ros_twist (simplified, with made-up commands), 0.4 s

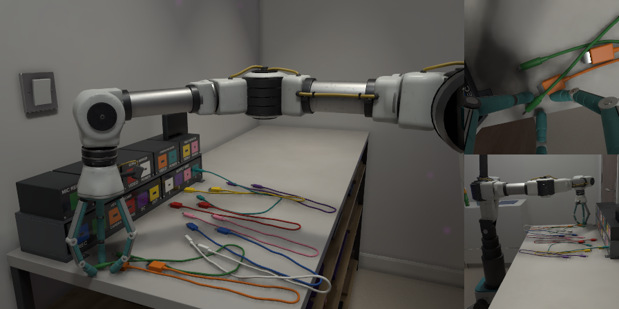R 671 55 13, 6 4 -100, -69 72 -2, 26, tips 0 -19 199, 18 10 200, -16 9 199. Base. Camera 199 548 393, 37 -89 -25, -93 -38 -1

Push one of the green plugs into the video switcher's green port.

twist: {linear: {x: -0.006, y: -0.008, z: -0.001}, angular: {x: 0.01, y: -0.02, z: 0.20}}
gripper: {position: 0.016}
thumb: {thumb_x: 0.000, thumb_y: 0.013, thumb_z: 0.000}
index: {index_x: -0.014, index_y: -0.008, index_z: -0.001}
middle: {middle_x: 0.011, middle_y: -0.004, middle_z: 0.000}
cmd_vel: {linear: {x: 0.000, y: 0.000}, angular: {z: 0.000}}
